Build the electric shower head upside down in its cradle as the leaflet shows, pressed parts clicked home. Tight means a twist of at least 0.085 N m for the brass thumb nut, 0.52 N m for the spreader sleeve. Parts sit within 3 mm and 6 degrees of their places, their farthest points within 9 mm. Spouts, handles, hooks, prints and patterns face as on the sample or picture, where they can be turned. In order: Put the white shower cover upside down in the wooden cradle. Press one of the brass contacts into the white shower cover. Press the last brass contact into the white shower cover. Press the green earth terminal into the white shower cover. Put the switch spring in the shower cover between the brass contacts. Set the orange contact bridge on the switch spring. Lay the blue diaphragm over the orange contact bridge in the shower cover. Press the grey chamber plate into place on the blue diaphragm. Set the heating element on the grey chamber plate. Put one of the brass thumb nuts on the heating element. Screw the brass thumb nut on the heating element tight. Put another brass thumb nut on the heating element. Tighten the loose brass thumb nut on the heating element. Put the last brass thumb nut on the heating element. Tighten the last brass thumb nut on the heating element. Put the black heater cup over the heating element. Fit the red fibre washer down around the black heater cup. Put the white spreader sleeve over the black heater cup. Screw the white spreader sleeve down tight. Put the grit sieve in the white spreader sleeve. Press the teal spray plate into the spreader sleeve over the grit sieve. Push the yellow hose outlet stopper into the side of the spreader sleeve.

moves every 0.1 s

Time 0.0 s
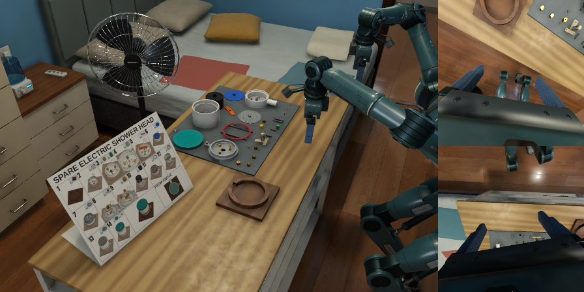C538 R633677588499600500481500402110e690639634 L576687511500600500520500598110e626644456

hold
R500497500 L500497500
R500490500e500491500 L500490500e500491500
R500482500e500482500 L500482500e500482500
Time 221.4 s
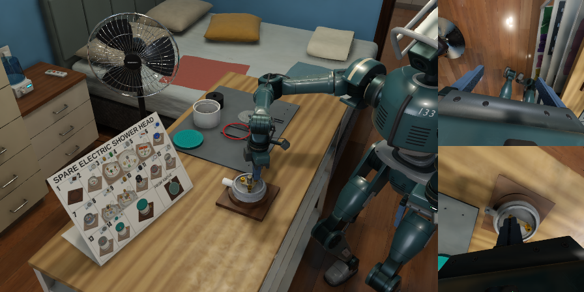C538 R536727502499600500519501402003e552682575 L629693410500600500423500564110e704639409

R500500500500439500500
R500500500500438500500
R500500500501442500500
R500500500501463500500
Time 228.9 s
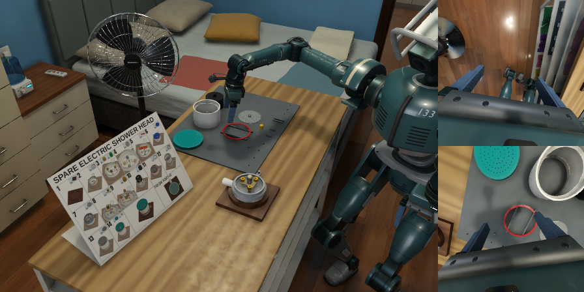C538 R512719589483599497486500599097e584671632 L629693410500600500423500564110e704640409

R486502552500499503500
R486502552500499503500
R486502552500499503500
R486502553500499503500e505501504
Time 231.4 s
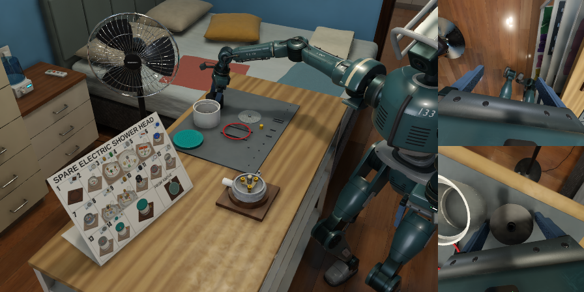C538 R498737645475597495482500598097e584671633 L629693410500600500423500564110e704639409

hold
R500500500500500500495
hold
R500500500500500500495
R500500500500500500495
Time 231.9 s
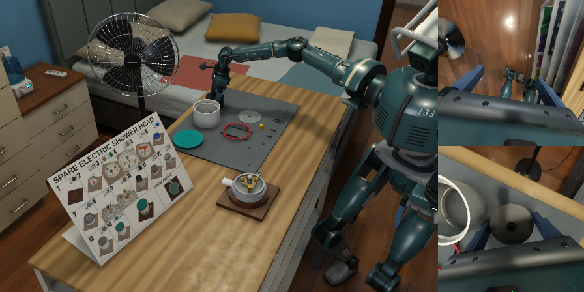C538 R498737645475597495482500598090e584671633 L629693410500600500423500564110e704639409

R500500500500500500495
R500500500500500500495
R500500500500500500495
R500500500500500500495
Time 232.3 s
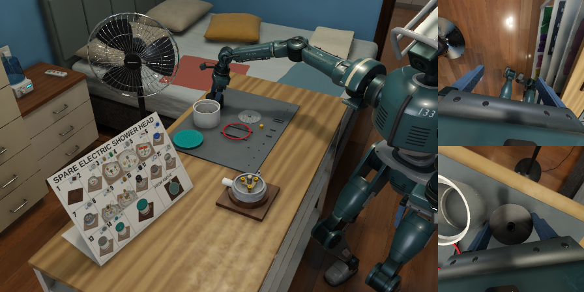C538 R498737645475597495482500598081e584671633 L629693410500600500423500564110e704639409

hold
hold
R500500500500500500495
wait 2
R500494500
R500486500
R500474500
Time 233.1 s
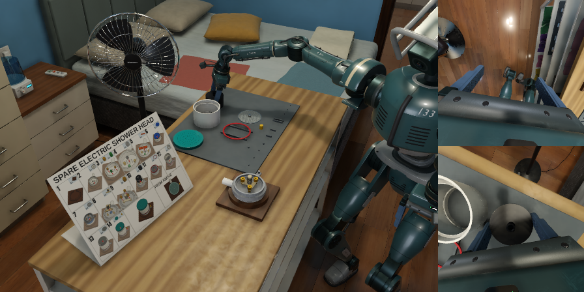C538 R498735645475597495482500598081e585671633 L629693410500600500423500564110e704639409

R500465498
R501460491
R504461481
R507467467e509499506
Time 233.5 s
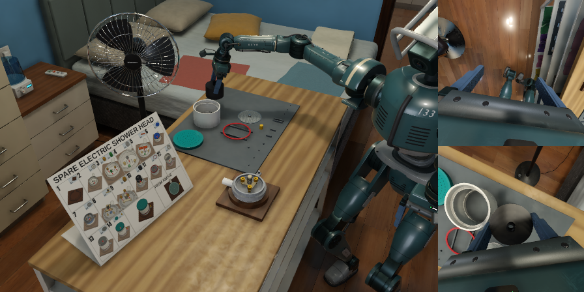C538 R499719641475597495482500598081e587669635 L629693410500600500423500564110e704639409

R509475456500501500500
R510483451
R511490448
R511495446
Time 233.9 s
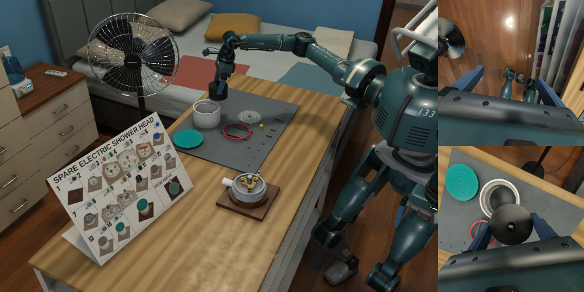C538 R503711621474597496483500599081e590668636 L629693410500600500423500564110e704640409

R511497446
R511498446499501499500
R511499447
R511499446
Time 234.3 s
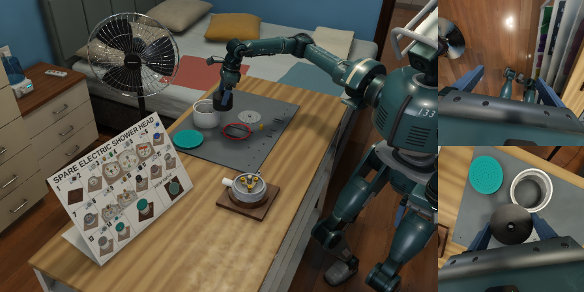C538 R508710598475597496484500599081e587669635 L629693410500600500423500564110e704640409

R511498446
R511498447500501500500
R512499446
R512499446
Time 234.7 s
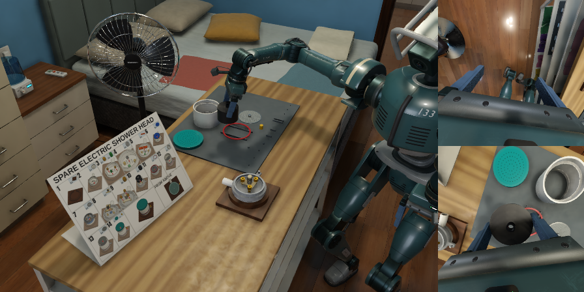C538 R513709575475597496485500599081e579672629 L629693410500600500423500564110e704640409

R511499447
R511498446e472509473
R511498447499501500500e474505471
R511498447e474505466
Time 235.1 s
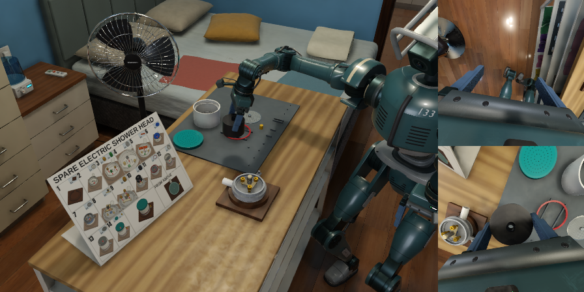C538 R518708553475597496486500599081e568676617 L629693410500600500423500564110e704639409

R511499448
R511499447
R511498446500501500500
R511499447
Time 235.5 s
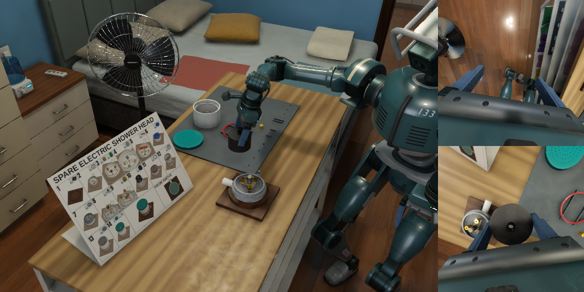C538 R522708530475597496487500599081e558678600 L629693410500600500423500564110e704640409

R512500447
R511502449
R510504451
R508508459499501500500
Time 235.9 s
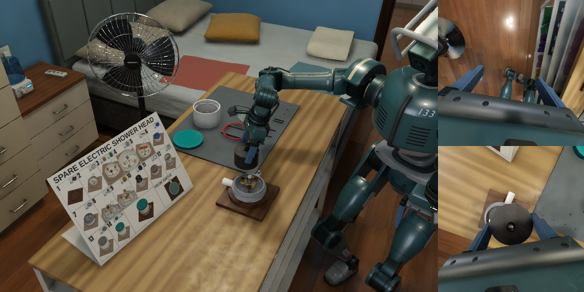C538 R527708508475597497487500599081e552680580 L629693410500600500423500564110e704639409

R507511468
R504516481
R502519492
R501517499
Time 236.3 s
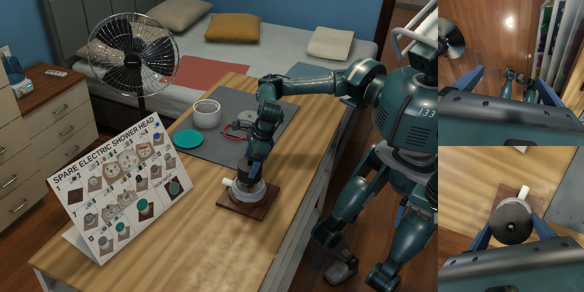C538 R529715499475597496488501599081e552683573 L629693410500600500423500564110e704640409

R500511500
R500505500
hold
hold
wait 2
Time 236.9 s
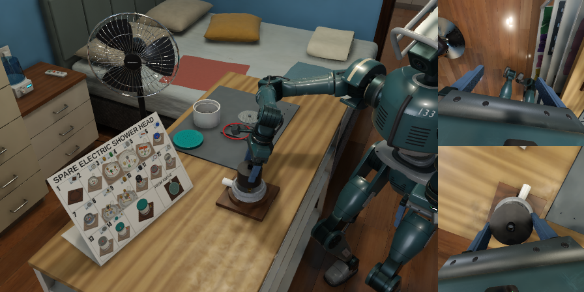C538 R529718499475597496488501599081e552684573 L629693410500600500423500564110e704640409

R500503501
R501507501
R501511501
R500513501
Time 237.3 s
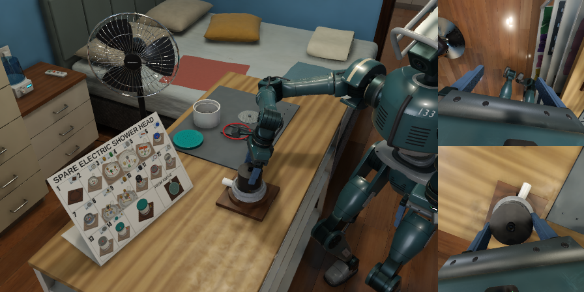C538 R529720499475597496488501599081e552685574 L629693410500600500423500564110e704640409

R500512501
R500510500
R500508500
R500506500
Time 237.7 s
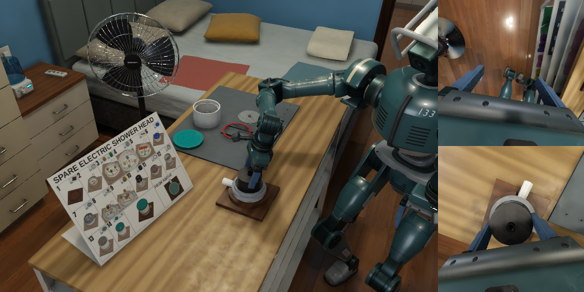C538 R529725499475597496488501599081e552687574 L629693410500600500423500564110e704640409

hold
hold
R500502500500500500510
R500502500500500500509
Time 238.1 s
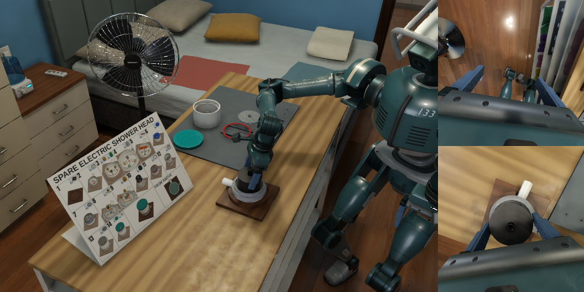C538 R529726499474597497488500599091e552687574 L629693410500600500423500564110e704640409

hold
hold
R500496500
R500491500
R500482501
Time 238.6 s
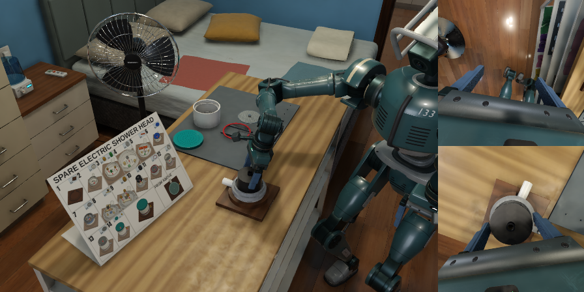C538 R529725499474597497488500599090e552687574 L629693410500600500423500564110e704640409

R500473501
R499471509499501499500
R499476521498502498500
R499487536497503498495
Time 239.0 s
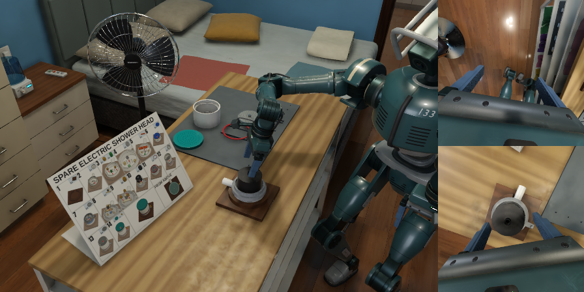C538 R529713504476597496490502599090e552683577 L629693410500600500423500564110e704640409

R499496548496503497500
R498505554496504496495
R498510556496504496495
R499513555496504496495
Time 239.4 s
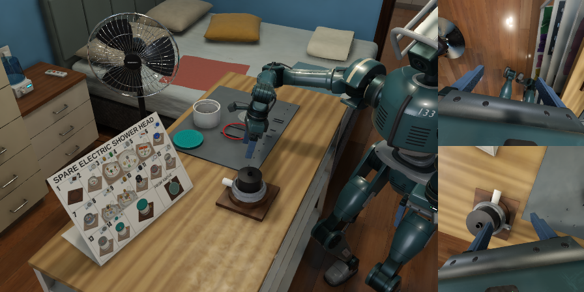C538 R528714525480597491495509600080e558682600 L629693410500600500423500564110e704640409

R499514555496504496495
R499514554496504497495
R498515555496505497495
R499515555496505496495
